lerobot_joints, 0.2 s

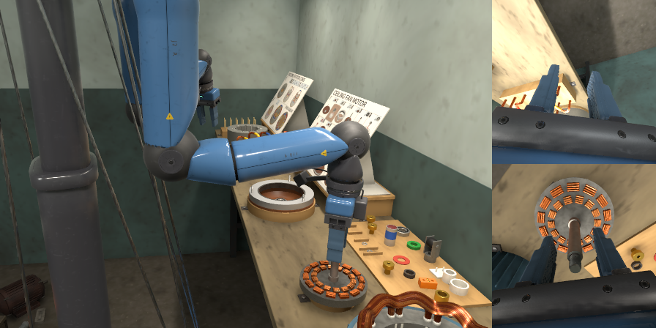R joints 15 -9 109 0 -100 29, 369 -293 110, 0 1 -100, 70 71 1, 50. L joints 43 -5 123 0 -102 0, 345 460 215, 19 18 -97, -67 74 1, 40. Torso joints 845. Base. Camera -80 -847 515, 38 87 -32, 92 -40 2
{"right_j1.pos": 15.4, "right_j2.pos": -9.0, "right_j3.pos": 108.6, "right_j4.pos": 0.4, "right_j5.pos": -99.6, "right_j6.pos": 29.3, "right_grip.pos": 54, "left_j1.pos": 42.6, "left_j2.pos": -5.2, "left_j3.pos": 122.7, "left_j4.pos": -0.3, "left_j5.pos": -102.4, "left_j6.pos": -0.3, "left_grip.pos": 42, "t1.pos": 845.0, "forward.pos": 0.0, "left.pos": 0.0, "turn_left.pos": 0.0}

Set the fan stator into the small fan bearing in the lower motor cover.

{"right_j1.pos": 15.2, "right_j2.pos": -9.1, "right_j3.pos": 108.5, "right_j4.pos": 0.3, "right_j5.pos": -99.3, "right_j6.pos": 29.4, "right_grip.pos": 54, "left_j1.pos": 42.5, "left_j2.pos": -5.3, "left_j3.pos": 122.8, "left_j4.pos": -0.4, "left_j5.pos": -102.4, "left_j6.pos": -0.3, "left_grip.pos": 42, "t1.pos": 845.0, "forward.pos": 0.1, "left.pos": -0.2, "turn_left.pos": 0.0}
